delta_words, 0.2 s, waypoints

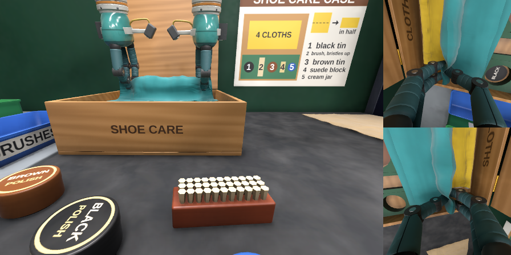R 31 15 413, 0 97 23, 0 -23 97, 0, tips 0 -5 140, 12 5 144, -12 7 144. L -162 12 414, 0 97 23, 1 23 -97, 0, tips 0 3 141, 12 -7 145, -12 -7 145. Base. Head 0 17. Camera 125, 0 29 96, 100 0 0

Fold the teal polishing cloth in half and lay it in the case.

R down 12 away 19 tipaway 2t500519489i500480489m500482490 L left 1 down 13 away 17 tipaway 2t500480488i500520489m500520490 E501499
